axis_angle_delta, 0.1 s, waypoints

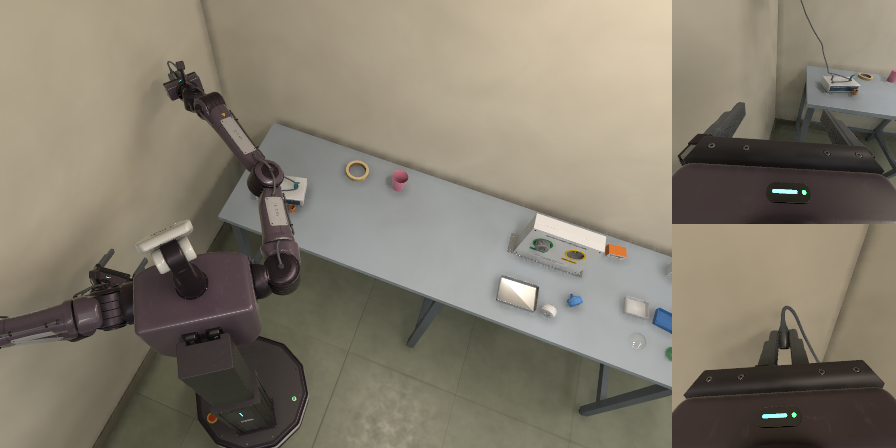R 863 10 534, 89 31 -33, 33 -94 0, 15. L 357 269 251, 86 -45 -26, -47 -88 -1, 110. Base. Camera -440 -202 1735, 46 -14 -88, -23 -97 4

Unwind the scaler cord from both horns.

right position: 0.6 -6.3 5.0; rotation: 0.00 0.04 -1.00 2.3; gripper: 0.0
left position: 0.0 -0.1 0.0; rotation: 0.08 0.04 -1.00 0.5
base: 0.0 0.0 0.0
